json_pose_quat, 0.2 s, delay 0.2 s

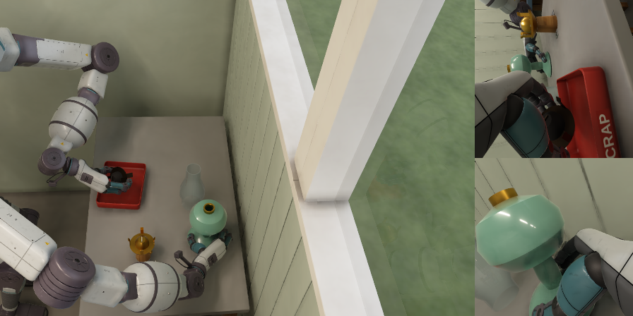R 808 -116 771, -18 85 -49, 95 28 14, 81, tips 30 8 154, 30 104 155, 9 116 154. L 483 98 816, 61 59 -53, -70 71 -1, 73, tips 21 -10 153, 30 -105 154, 6 -101 154. Base. Camera 716 -1026 2292, 11 64 -76, 99 -5 10
{"right": {"position": [0.808, -0.116, 0.771], "rotation": [0.364, -0.486, -0.713, -0.350], "gripper": 0.081, "thumb": [0.030, 0.008, 0.154], "index": [0.030, 0.104, 0.155], "middle": [0.009, 0.116, 0.154]}, "left": {"position": [0.483, 0.098, 0.816], "rotation": [0.450, -0.335, 0.808, 0.179], "gripper": 0.073, "thumb": [0.021, -0.010, 0.153], "index": [0.030, -0.105, 0.154], "middle": [0.006, -0.101, 0.154]}, "base": [0.000, 0.000, 0.000]}

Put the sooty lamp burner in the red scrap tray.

{"right": {"position": [0.807, -0.116, 0.761], "rotation": [0.365, -0.491, -0.713, -0.344], "gripper": 0.066, "thumb": [0.022, 0.013, 0.154], "middle": [0.006, 0.109, 0.154]}, "left": {"position": [0.482, 0.099, 0.786], "rotation": [0.449, -0.331, 0.810, 0.183], "gripper": 0.058, "thumb": [0.022, -0.026, 0.152], "index": [0.029, -0.092, 0.154], "middle": [0.006, -0.099, 0.153]}}
